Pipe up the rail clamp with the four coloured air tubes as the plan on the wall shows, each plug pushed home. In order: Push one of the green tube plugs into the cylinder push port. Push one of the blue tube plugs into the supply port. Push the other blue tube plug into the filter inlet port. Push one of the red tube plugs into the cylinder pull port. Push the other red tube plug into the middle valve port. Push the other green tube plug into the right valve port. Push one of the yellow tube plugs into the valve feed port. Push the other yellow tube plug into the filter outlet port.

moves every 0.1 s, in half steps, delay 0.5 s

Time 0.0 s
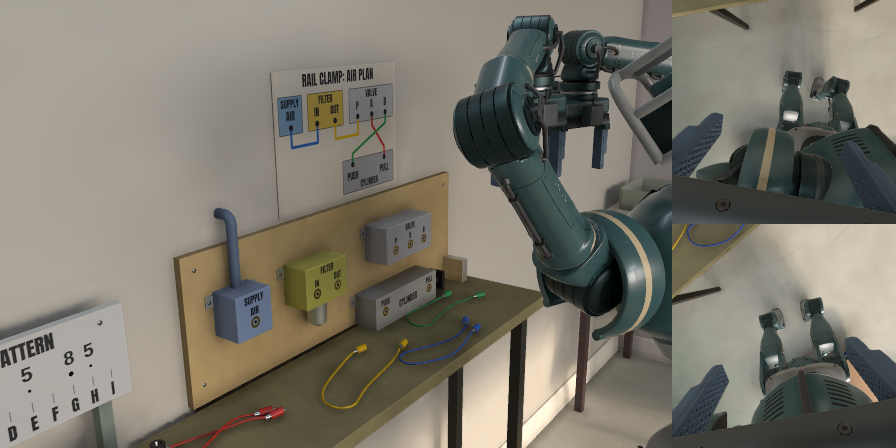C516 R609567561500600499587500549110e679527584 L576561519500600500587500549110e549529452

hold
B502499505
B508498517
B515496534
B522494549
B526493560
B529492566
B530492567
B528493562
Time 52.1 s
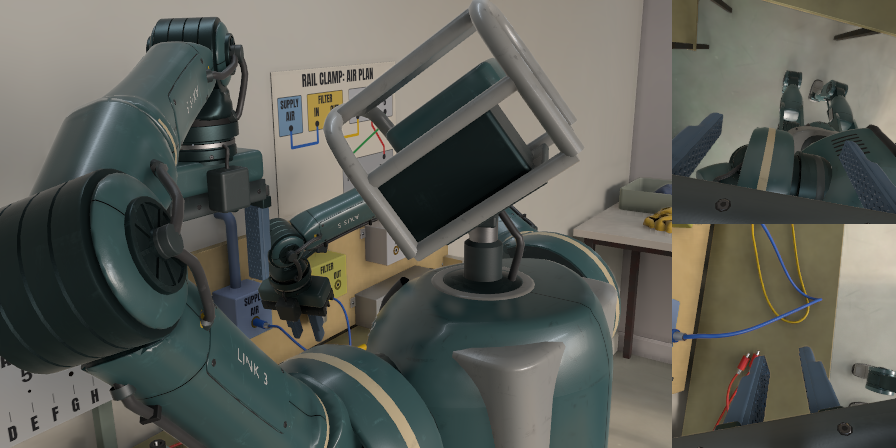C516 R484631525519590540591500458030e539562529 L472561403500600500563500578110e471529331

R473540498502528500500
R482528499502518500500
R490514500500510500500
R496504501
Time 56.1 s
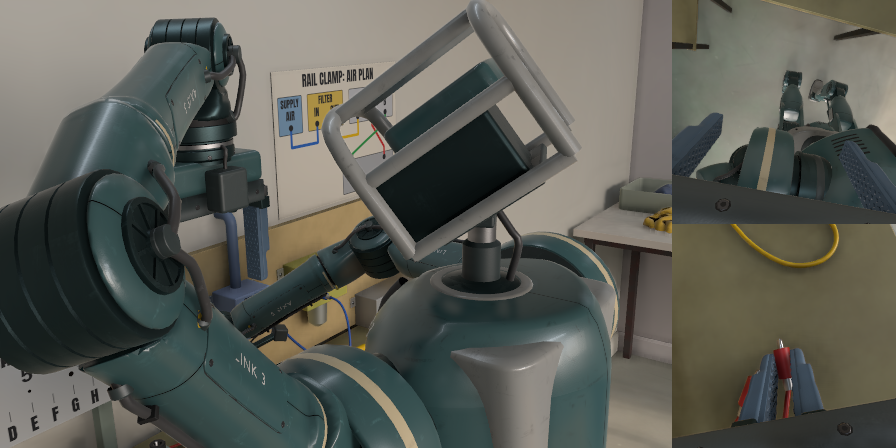C516 R470666531532587537574501433014e519583521 L472561403500600500563500578110e471529331

R489396469503456504500
R487396470503456508500
R485396470504456510500
R483396470506454511500e541442493
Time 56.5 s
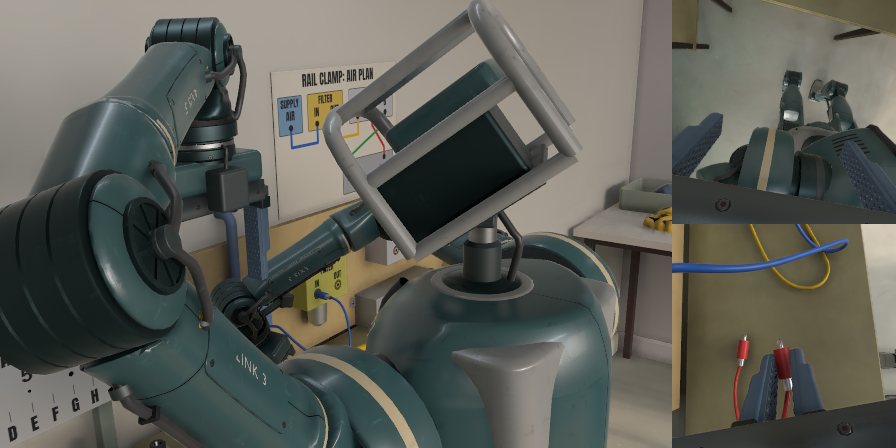C516 R472645523520588543589501455014e526568523 L472561403500600500563500578110e471529331

R483396470508452513500
R481394471511454514500
R479394473511456514500
R480394475512458512500
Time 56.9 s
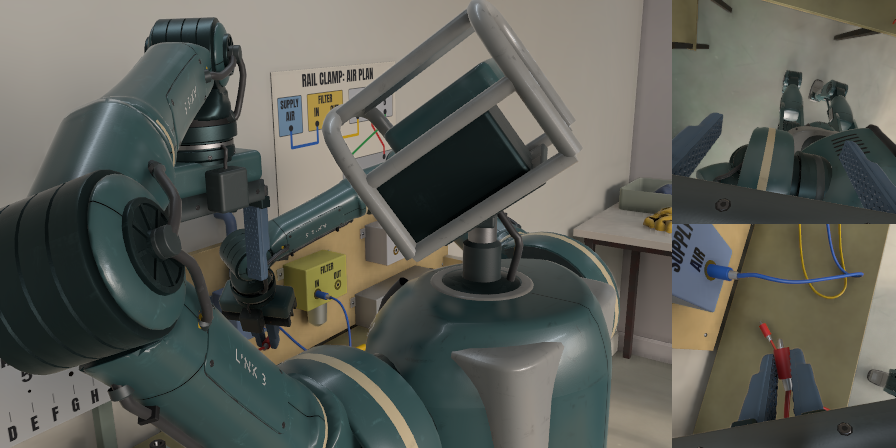C516 R469622516500587549599507487014e534555523 L472561403500600500563500578110e471529331

R480392477514458512500
R480392477516462510500e528468485
R478392479517464505500e521468480
R478394477518468501500
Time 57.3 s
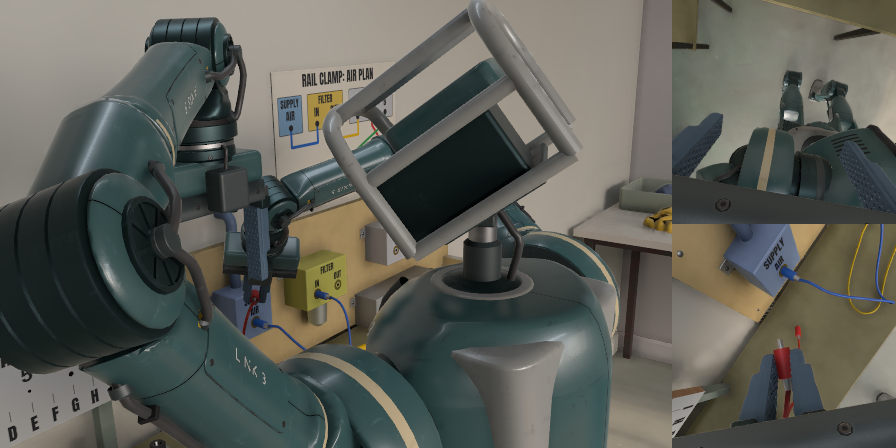C516 R465599509473582550596517523014e543545522 L472561403500600500563500578110e471529331

R480394477520470501500
R482394479520474499500
R483394481517478495500
R483394481515482495500
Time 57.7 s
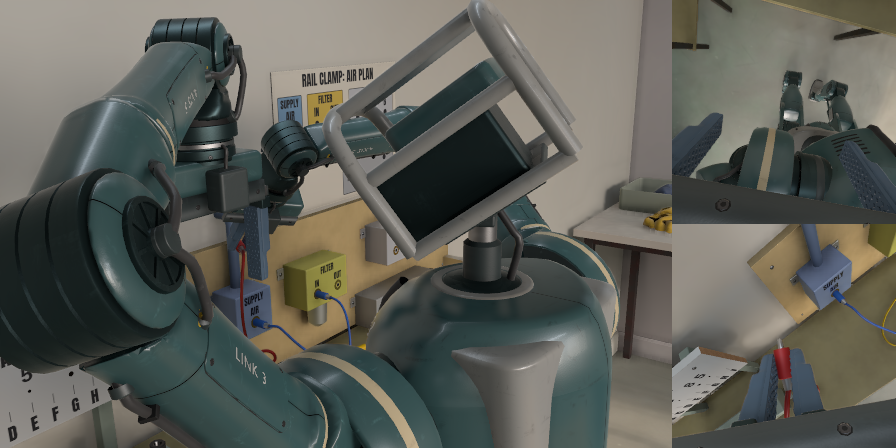C516 R460575504453574548583519553014e549538519 L472561403500600500563500578110e471529331

R483398481513484496500
R485412482510490496500
R489428486506494497500
R492448489504496497500
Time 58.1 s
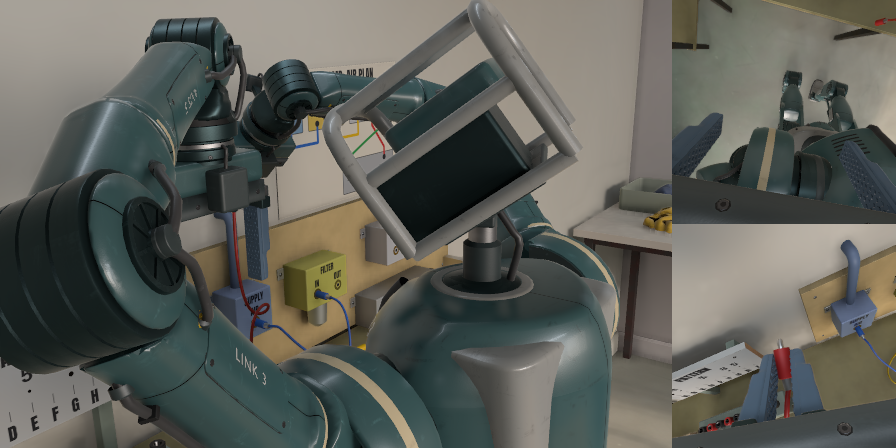C516 R456551500444568547571509570014e548532512 L472561403500600500563500578110e471529331

R495464495504498497500
R498482498
hold
R500500500
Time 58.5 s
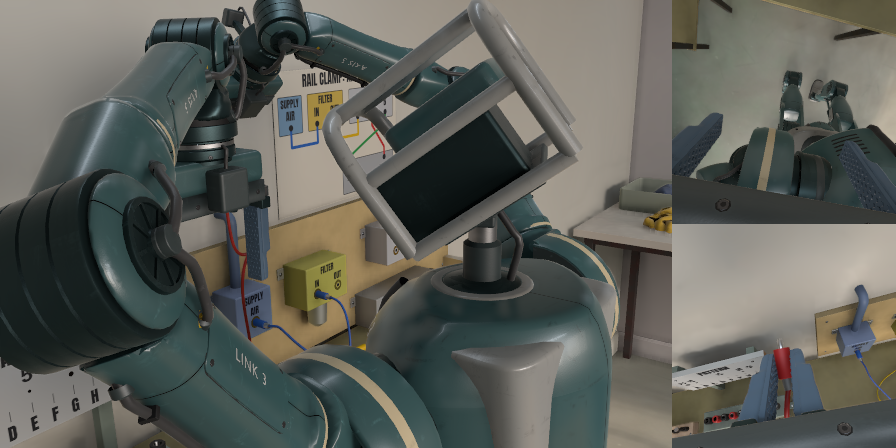C516 R453532495442567547564502577014e544527503 L472561403500600500563500578110e471529331

hold
hold
hold
hold
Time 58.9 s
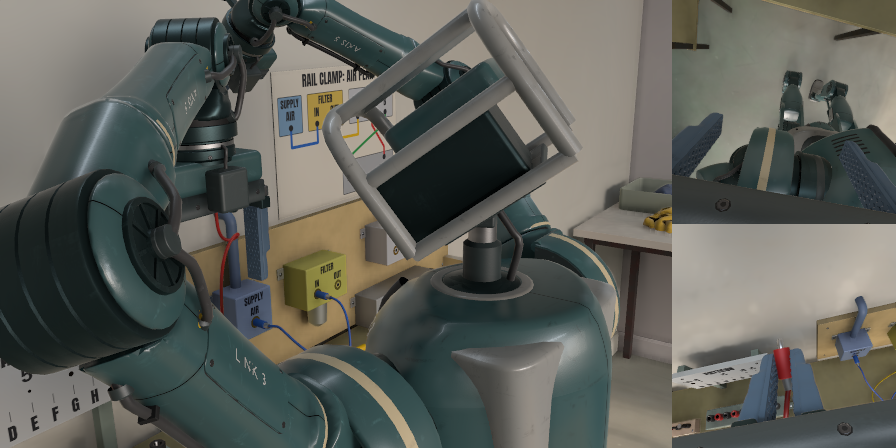C516 R452527495442566548564500577014e542526500 L472561403500600500563500578110e471529331

hold
hold
hold
hold
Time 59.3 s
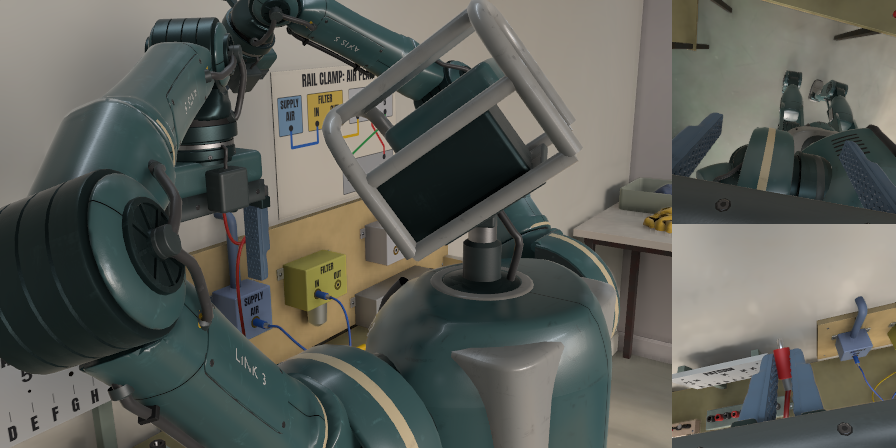C516 R452527495442566548564500577014e542526500 L472561403500600500563500578110e471529331

hold
hold
hold
hold
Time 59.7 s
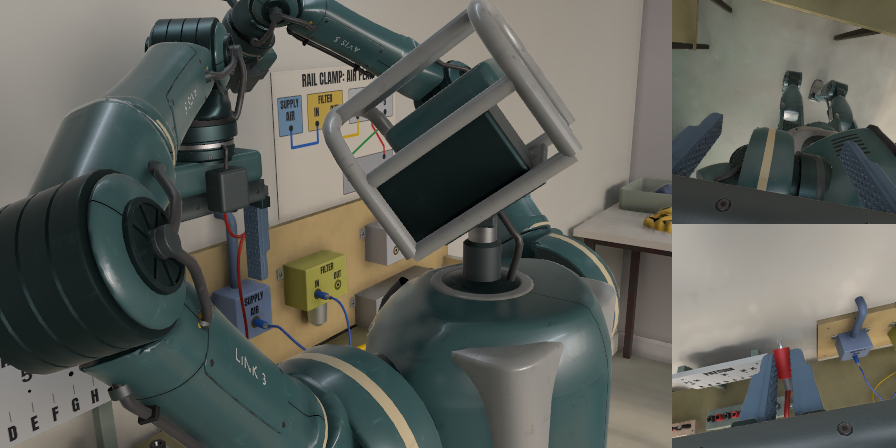C516 R452527495442566548564500577014e542526500 L472561403500600500563500578110e471529331

hold
hold
hold
hold
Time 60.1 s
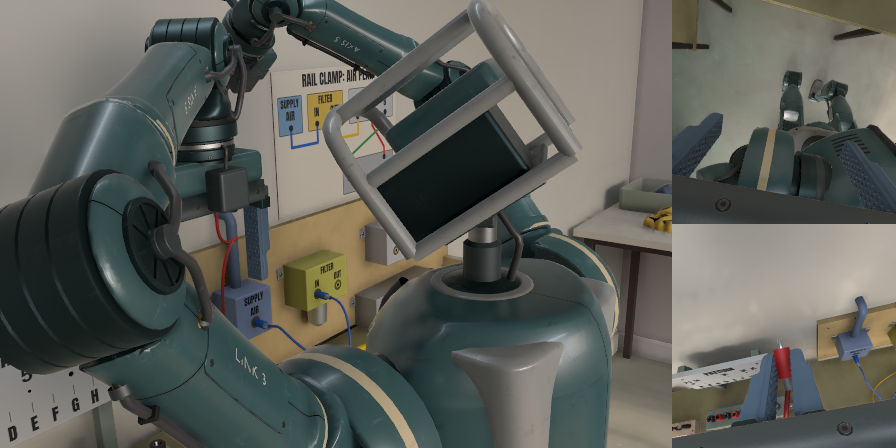C516 R452527495442566548564500577014e542526500 L472561403500600500563500578110e471529331

hold
hold
hold
hold
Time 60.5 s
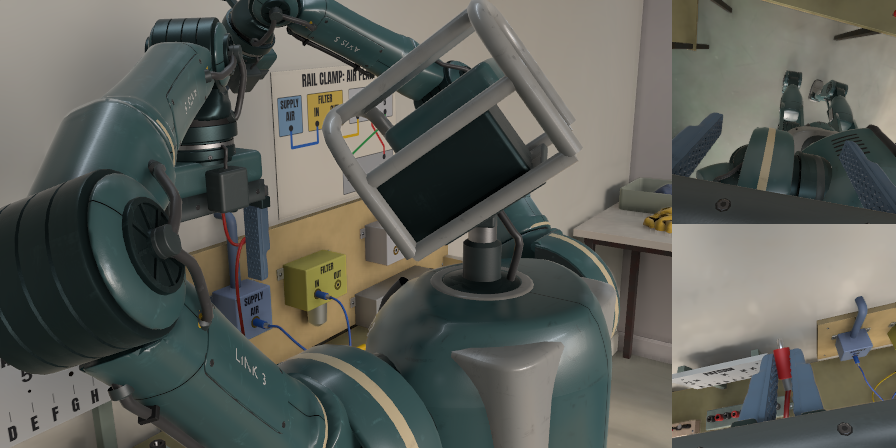C516 R452527495442566548564500577014e542526500 L472561403500600500563500578110e471529331

hold
hold
hold
hold
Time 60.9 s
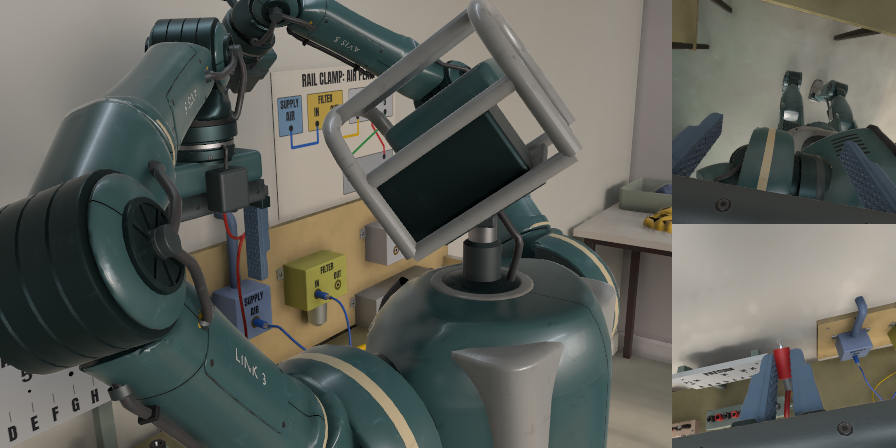C516 R452527495442566548564500577014e542526500 L472561403500600500563500578110e471529331

hold
hold
hold
hold
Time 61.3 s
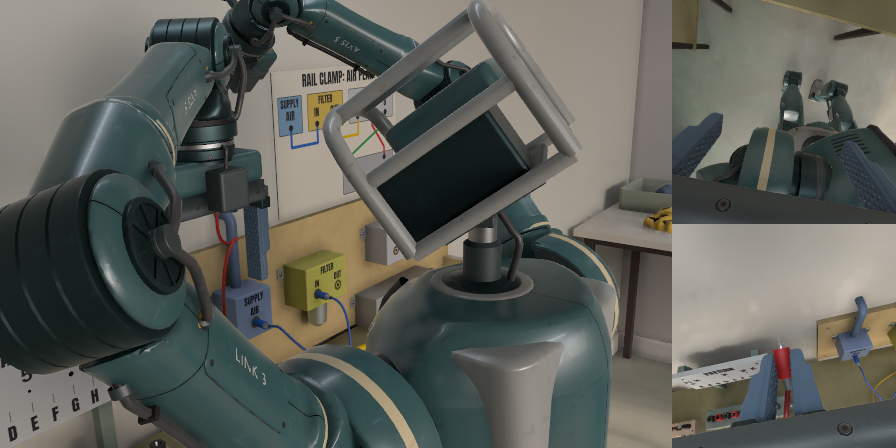C516 R452527495442566548564500577014e542526500 L472561403500600500563500578110e471529331

hold
hold
hold
hold
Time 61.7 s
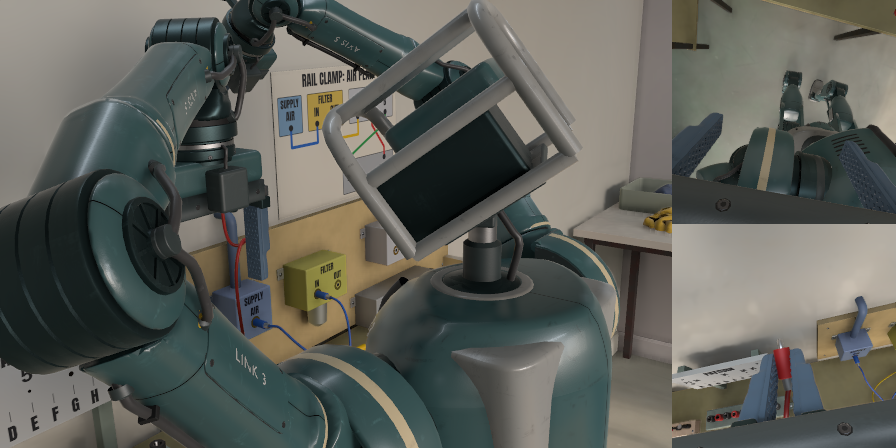C516 R452527495442566548564500577014e542526500 L472561403500600500563500578110e471529331

hold
hold
hold
hold
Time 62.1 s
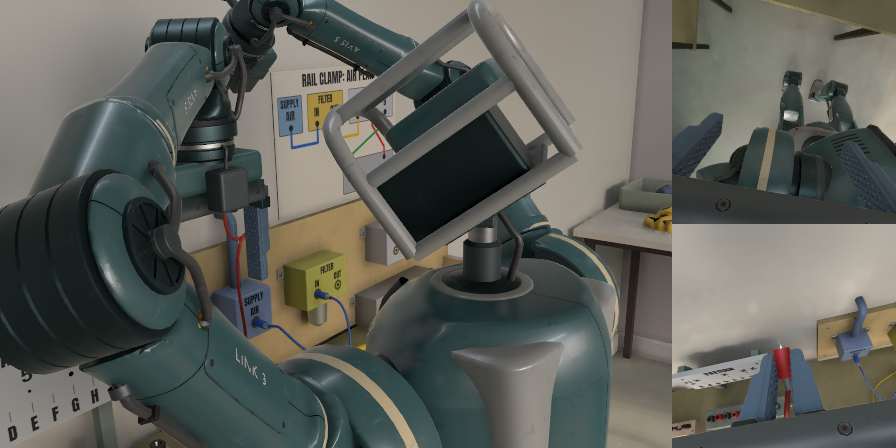C516 R452527495442566548564500577014e542526500 L472561403500600500563500578110e471529331

hold
hold
hold
hold
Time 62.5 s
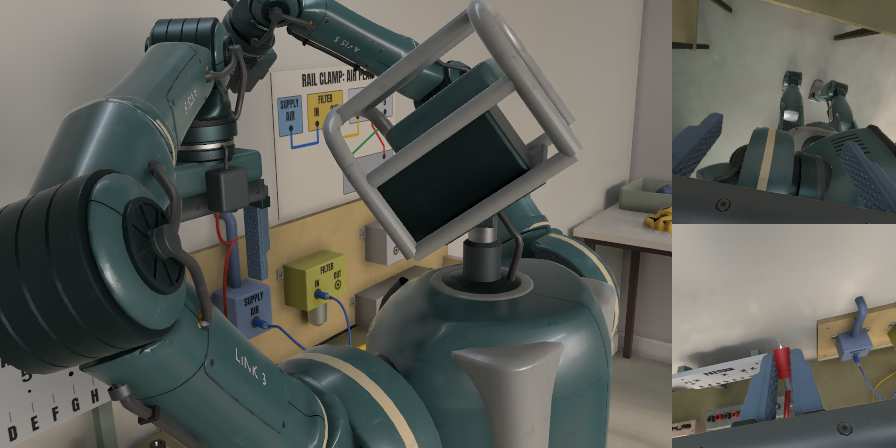C516 R452527495442566548564500577014e542526500 L472561403500600500563500578110e471529331

hold
hold
hold
hold
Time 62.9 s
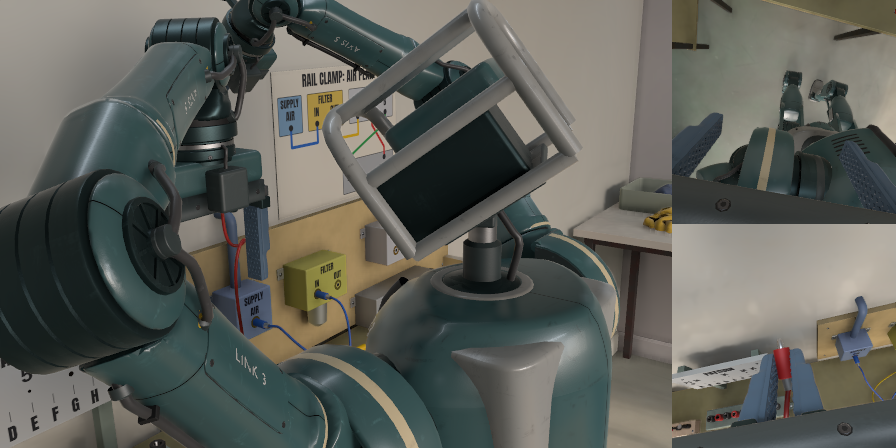C516 R452527495442566548564500577014e542526500 L472561403500600500563500578110e471529331

hold
hold
hold
hold
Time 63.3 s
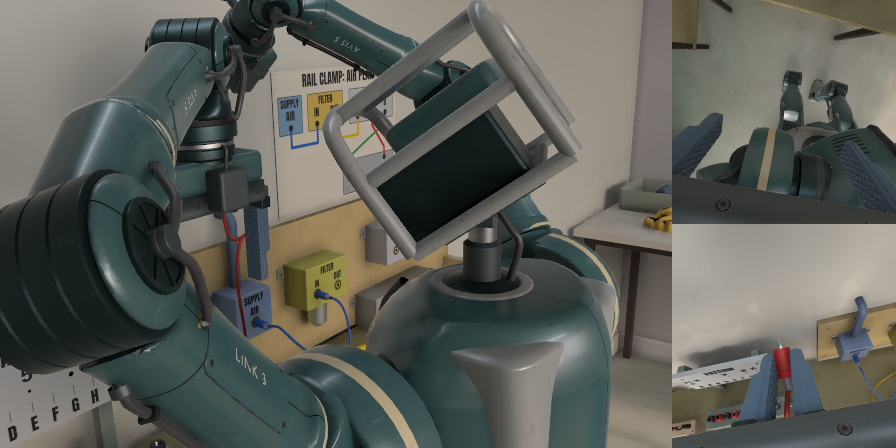C516 R452527495442566548564500577014e542526500 L472561403500600500563500578110e471529331

hold
hold
hold
hold
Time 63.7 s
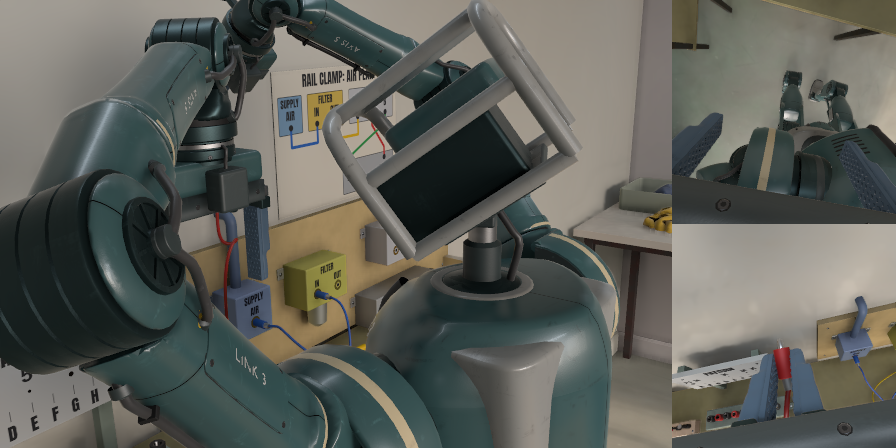C516 R452527495442566548564500577014e542526500 L472561403500600500563500578110e471529331

hold
hold
hold
hold
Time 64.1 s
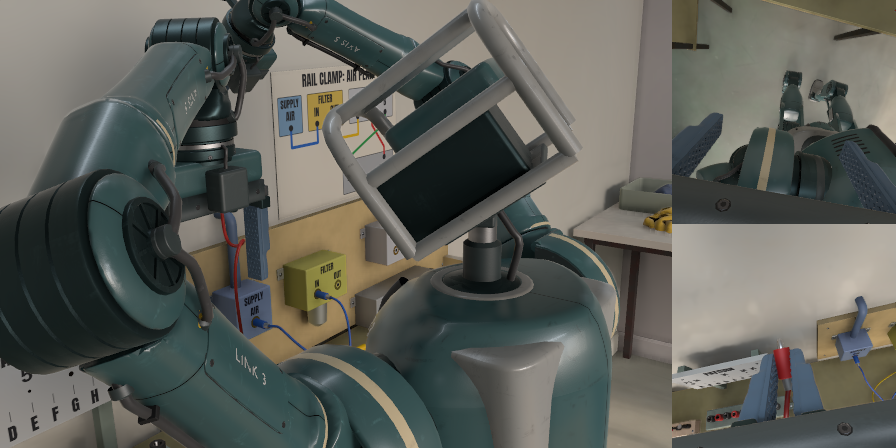C516 R452527495442566548564500577014e542526500 L472561403500600500563500578110e471529331

hold
hold
hold
hold
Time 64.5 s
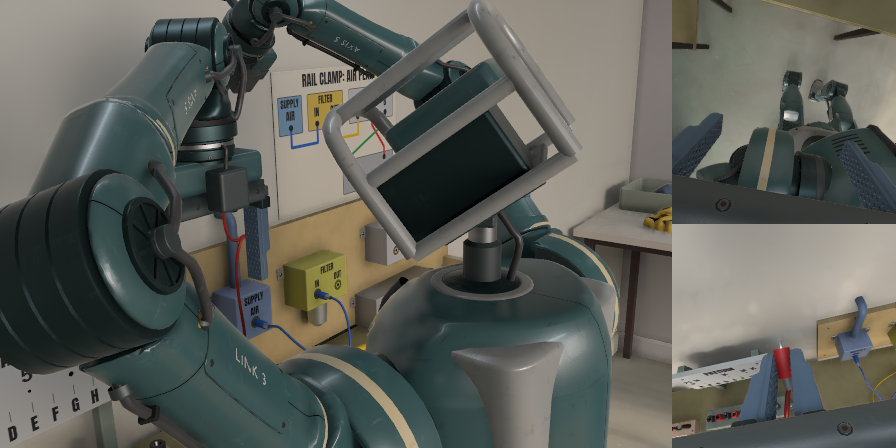C516 R452527495442566548564500577014e542526500 L472561403500600500563500578110e471529331

hold
hold
hold
hold
